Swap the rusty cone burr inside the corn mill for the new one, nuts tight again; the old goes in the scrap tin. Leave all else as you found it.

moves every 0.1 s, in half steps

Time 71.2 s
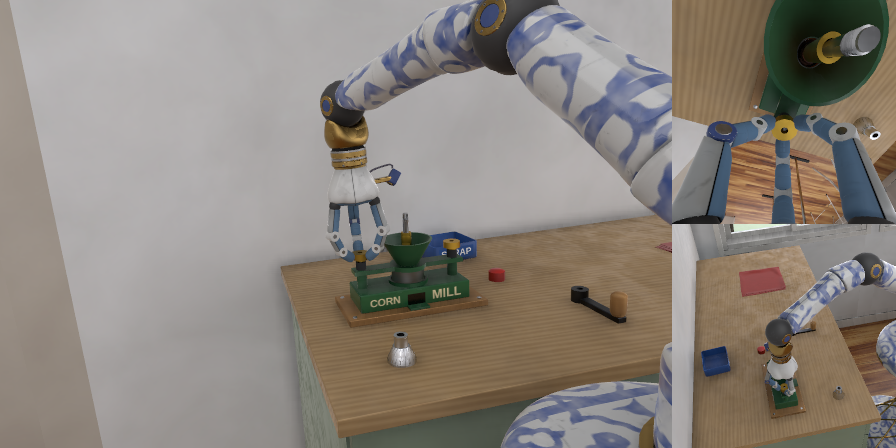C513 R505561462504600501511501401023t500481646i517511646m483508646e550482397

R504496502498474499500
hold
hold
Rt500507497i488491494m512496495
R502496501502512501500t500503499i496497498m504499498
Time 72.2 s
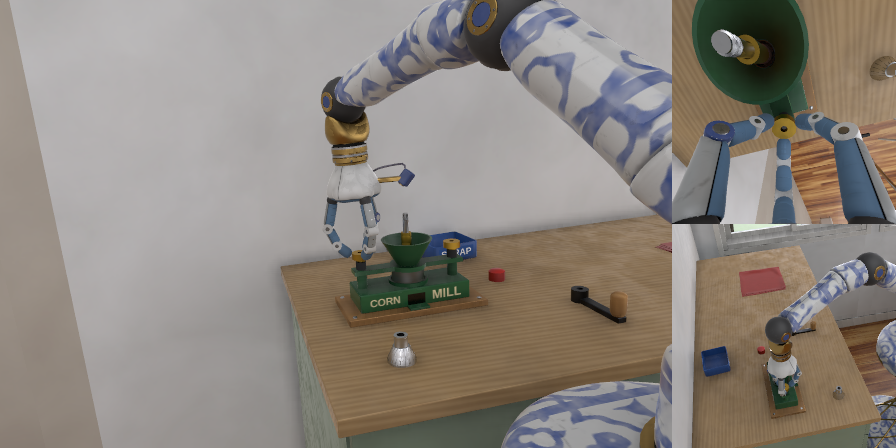C513 R505559462505600501434504425029t500478646i519513647m480511647e548480395

R499498502504618500500
R500500500504618500500t500499500i501500500m499501500
R499500497506618501500t500498500i501500499m498501500
R500500500506618501500i502499500m498502501
R500500500504618500500
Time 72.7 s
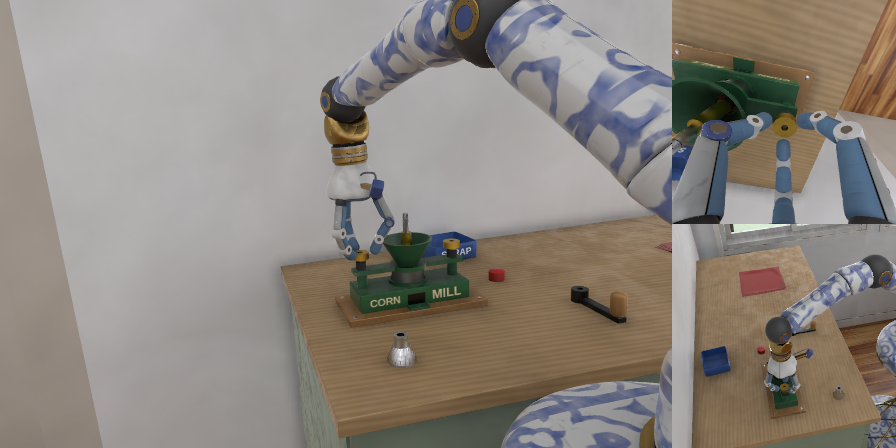C513 R505559462505600502403504523033t500476646i521513646m478512646e543480392

R500502500504616502500
R500504500504616502500
R500506500504618500500t500499501
R500508500504610500500
R500504500504570500500
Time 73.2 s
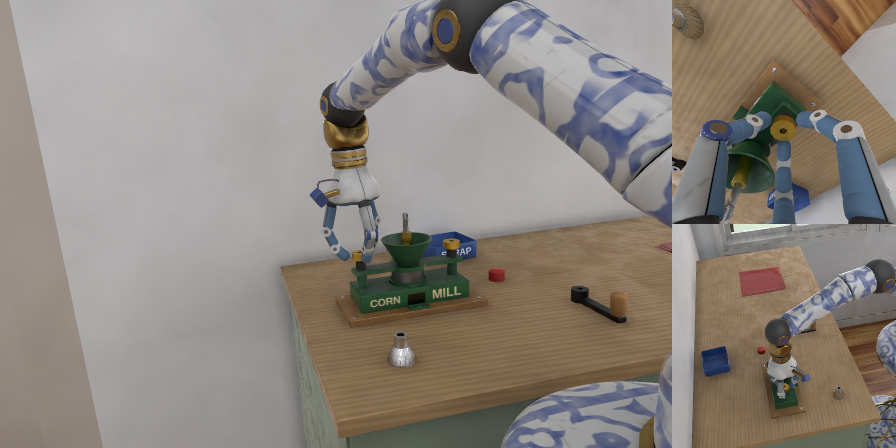C513 R505561462505600501468500595035t500474647i522513647m478512647e538481390

R503500499502526501500
R501500498500504500500
R500500500
hold
Rt500504500i497498500m503499500
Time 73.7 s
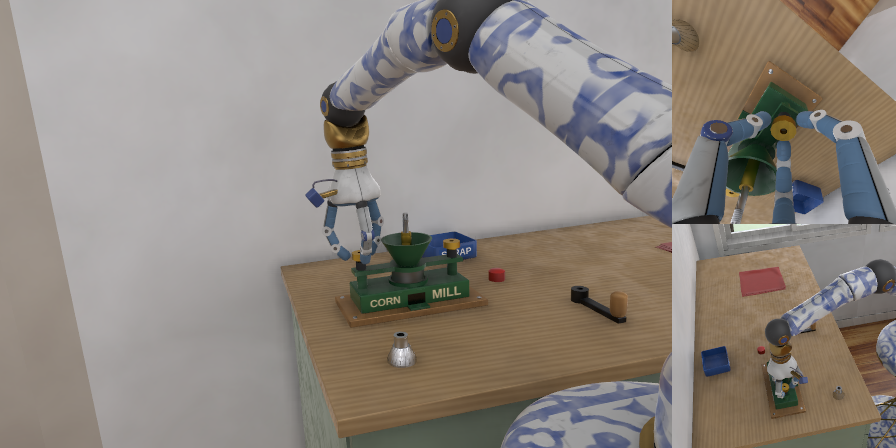C513 R505561462505600501473500596035t500474647i522513647m478512647e538480390

R500500500500498500500t500506500i495497500m505498500
Rt500506500
R500500500500496500500t500506500i495497500m505497500
Rt500501500i499500500m505497500
R500500500500496500500t500505498i495497498m504497498
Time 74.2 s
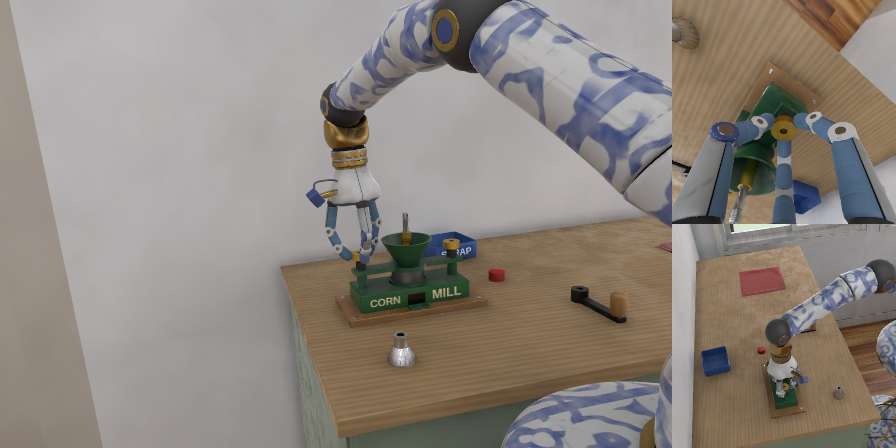C513 R505561462505600501470500596026t500479648i518511648m483510648e538480390

R500500500500488500500t500510495i488493494m510494494
R500500500498450499500t500512495i487492493m511493493
R502498501496410500500t500511495
R502498501496388500500i489491494m512493494
R502498501496384500500t500512494i487490492m514493493e513498506
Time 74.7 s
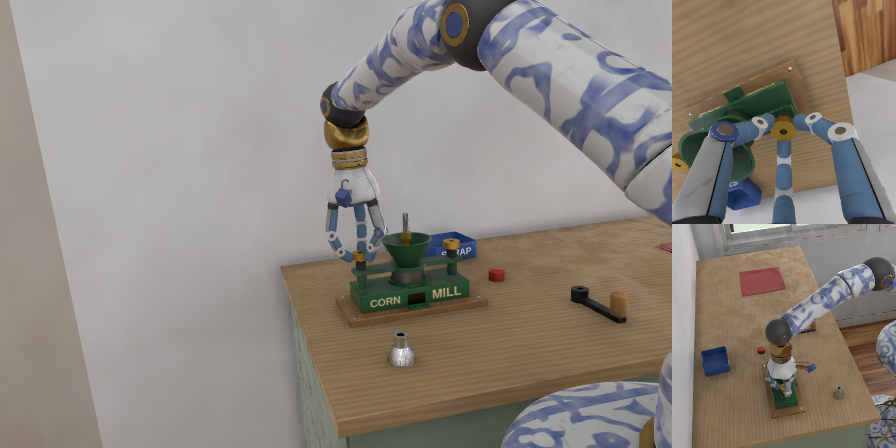C513 R505561462505600502418503557023t500480647i517511647m483510646e541480391

R500498500496384500500t500514493i485489491m515492492
R500498500494384499500i484489491m515491492
R502496501496382500500
R502496501496382500500
R502496501496384498500
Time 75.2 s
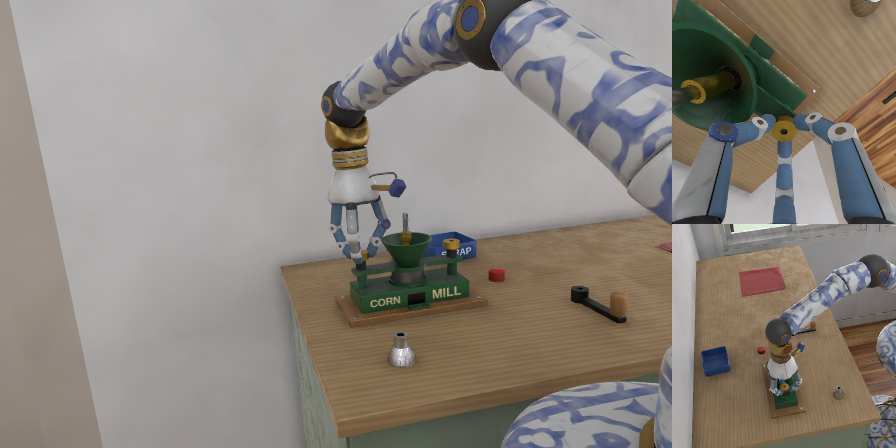C513 R505561462504600501411504455023t500481647i517511647m484510646e545480394

R500496500496384498500
R502496501496384500500
R502496501496384500500
R502496501496382498500t500513494i484487490
R500496500496390498500
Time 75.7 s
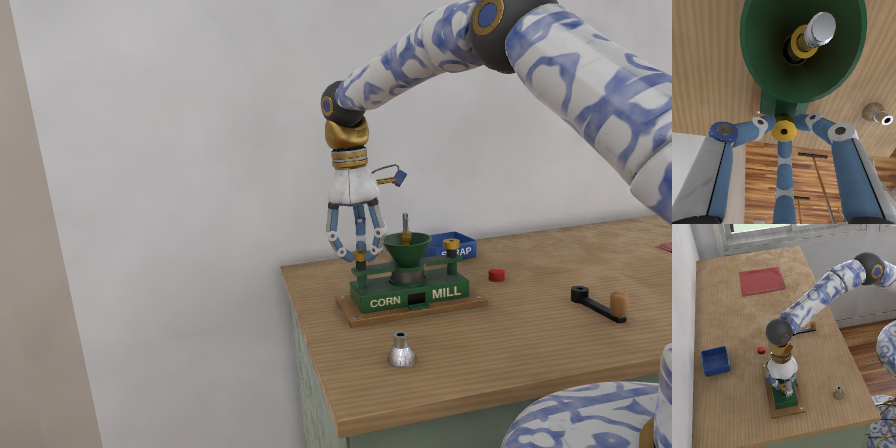C513 R505561462505600502495502400023t500481646i517511647m484511646e550481397

R502496501496430498500
R502496501498474499500
R502496501500496500500
hold
Rt500510496i488490493m511492494
Rt500503499i496497498m504497498
